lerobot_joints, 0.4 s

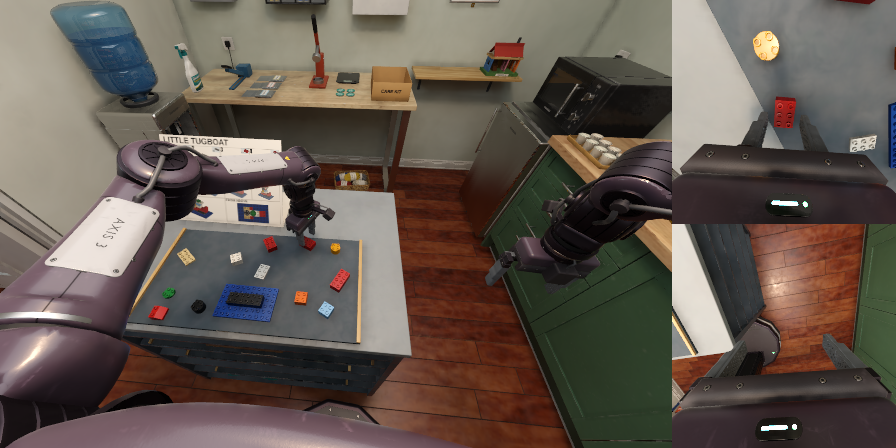R joints -38 125 29 112 -66 19 136, 439 -336 205, 0 0 -100, 0 -100 0, 110. L joints 91 18 -121 57 -64 17 20, 606 183 56, 0 0 -100, -92 39 0, 45. Torso joints 810. Base. Camera 135 11 669, 66 11 -75, 16 -99 0
{"right_j1.pos": -38.1, "right_j2.pos": 124.7, "right_j3.pos": 28.8, "right_j4.pos": 112.4, "right_j5.pos": -66.0, "right_j6.pos": 18.9, "right_j7.pos": 136.1, "right_grip.pos": 100, "left_j1.pos": 90.9, "left_j2.pos": 18.1, "left_j3.pos": -121.1, "left_j4.pos": 57.4, "left_j5.pos": -63.5, "left_j6.pos": 16.6, "left_j7.pos": 19.9, "left_grip.pos": 41, "t1.pos": 809.5, "forward.pos": 0.0, "left.pos": 0.0, "turn_left.pos": 0.0}

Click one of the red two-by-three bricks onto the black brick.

{"right_j1.pos": -38.1, "right_j2.pos": 124.7, "right_j3.pos": 28.8, "right_j4.pos": 112.5, "right_j5.pos": -66.0, "right_j6.pos": 18.9, "right_j7.pos": 136.1, "right_grip.pos": 100, "left_j1.pos": 91.0, "left_j2.pos": 18.4, "left_j3.pos": -121.1, "left_j4.pos": 57.7, "left_j5.pos": -63.5, "left_j6.pos": 16.5, "left_j7.pos": 19.9, "left_grip.pos": 41, "t1.pos": 809.5, "forward.pos": 0.0, "left.pos": 0.0, "turn_left.pos": 0.0}
